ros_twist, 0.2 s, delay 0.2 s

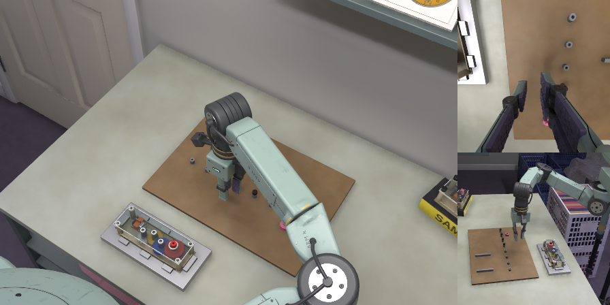R 674 180 99, 0 -1 -100, 99 14 0, 20. Base. Camera 148 -277 1148, 46 40 -80, 66 -75 1

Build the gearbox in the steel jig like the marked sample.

twist: {linear: {x: 0.102, y: -0.036, z: -0.067}, angular: {x: 0.01, y: 0.01, z: 0.00}}
gripper: {position: 0.020}
cmd_vel: {linear: {x: 0.000, y: 0.000}, angular: {z: 0.00}}
